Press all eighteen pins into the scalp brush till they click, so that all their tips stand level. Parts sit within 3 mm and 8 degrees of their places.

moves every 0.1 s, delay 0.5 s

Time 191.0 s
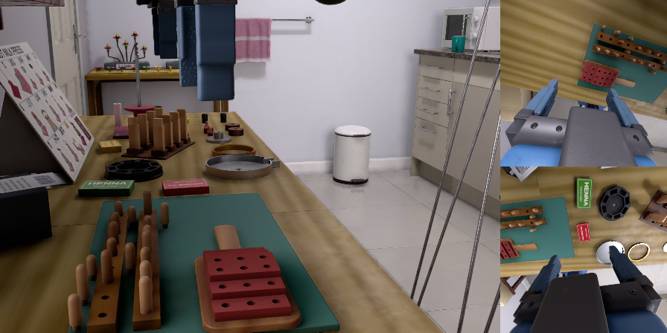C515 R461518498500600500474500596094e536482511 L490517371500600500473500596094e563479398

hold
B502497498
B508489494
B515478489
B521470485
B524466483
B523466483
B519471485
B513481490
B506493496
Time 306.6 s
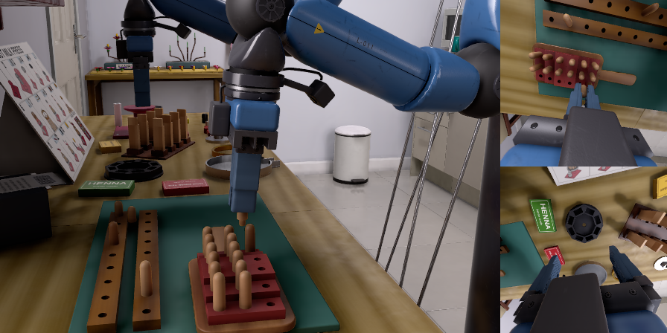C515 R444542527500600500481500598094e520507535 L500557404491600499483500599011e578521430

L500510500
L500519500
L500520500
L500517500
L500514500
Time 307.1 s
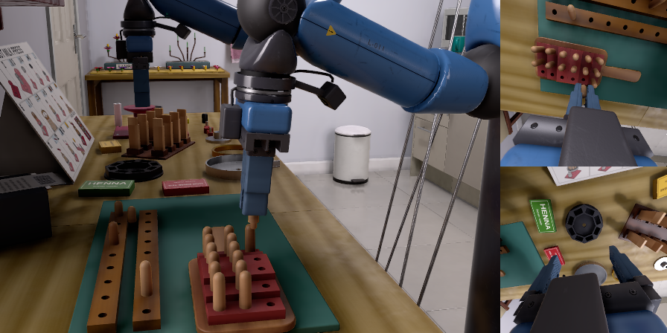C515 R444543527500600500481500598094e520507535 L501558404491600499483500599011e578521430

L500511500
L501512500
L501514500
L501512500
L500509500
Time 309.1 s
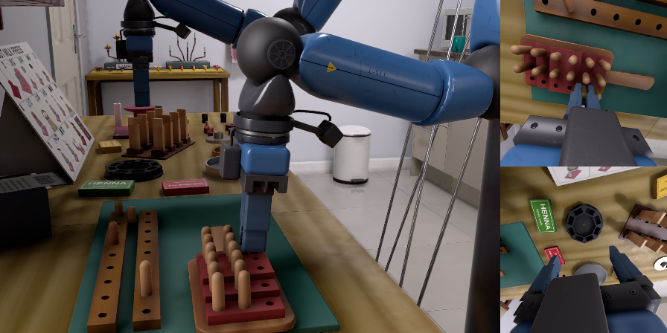C515 R444542527500600500481500598094e520507535 L501569404491600499483500599011e580522430

L500498500
L500489500
L499478501
L495469504
L490468509500501500506
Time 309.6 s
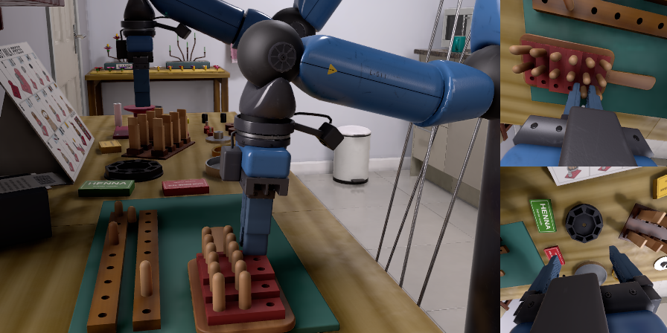C515 R444543527500600500481500598094e520507535 L501569404492600499483500599016e581522431

L479479519500502500500
L469491528500503500500
L464499532500503500500
L464502533500503500500
L464503532
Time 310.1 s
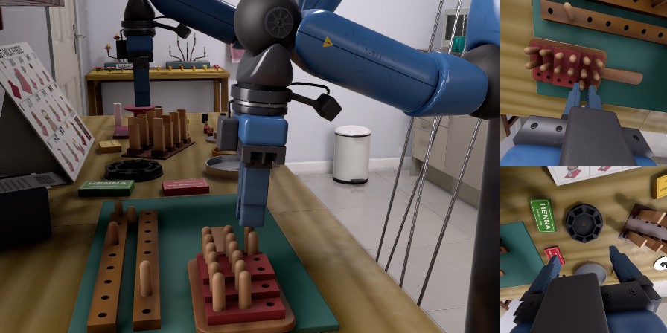C515 R444542527500600500481500598094e520507535 L499557406491600499484500599016e577521430

L465504532501502500500
L465506532501503501500
L465507531500503501500
L465509531500503500500
L465511531500503500500
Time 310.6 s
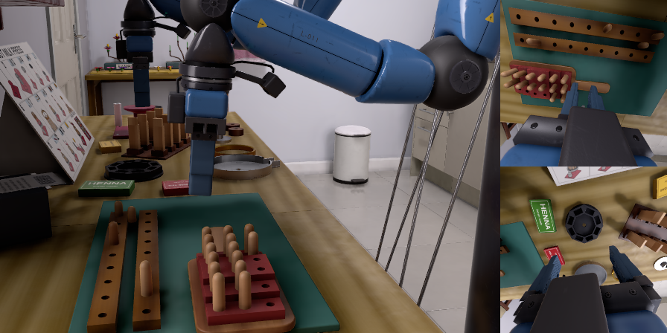C515 R444543527500600500481500598094e520507535 L477556424492600499489500599022e561517431

L466513530500503501500
L469514528501502501500
L476513522501501501500
L483510515500501501500
L491506507
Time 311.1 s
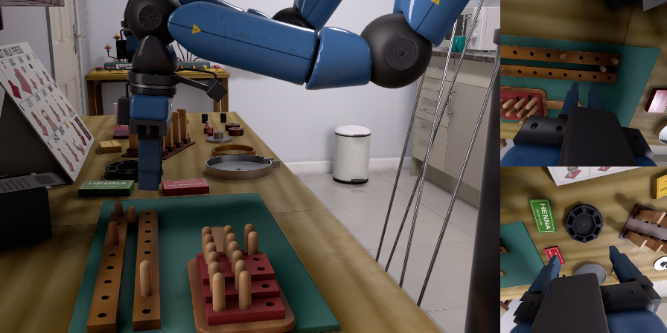C515 R444543527500600500481500598094e520507535 L460561440492600499494500600022e544509436

hold
hold
hold
hold
L500509500
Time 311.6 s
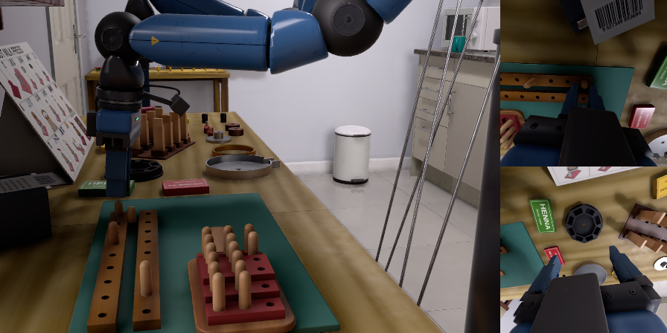C515 R444543527500600500481500598094e520507535 L448567451491600499496500600022e532501441

L500518500
L501517500
L501511500
L500505500
hold
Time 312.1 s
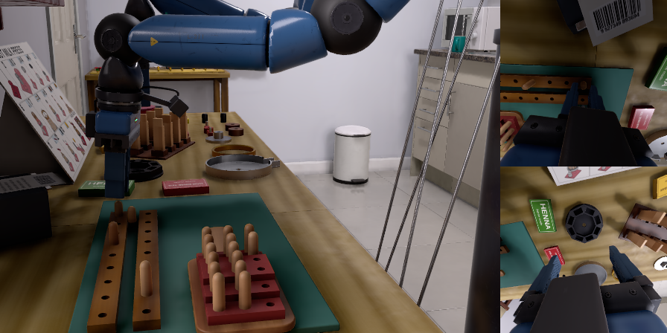C515 R444543527500600500481500598094e520507535 L448569451491600500496500600022e532501441

hold
L501500500500501500478
hold
hold
hold
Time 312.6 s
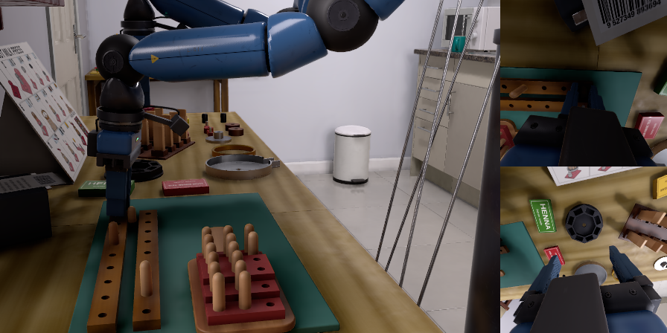C515 R444543527500600500481500598094e520507535 L448574451491600500496500600022e531500441

hold
L500499500
L500497500
L500488499
L502479497
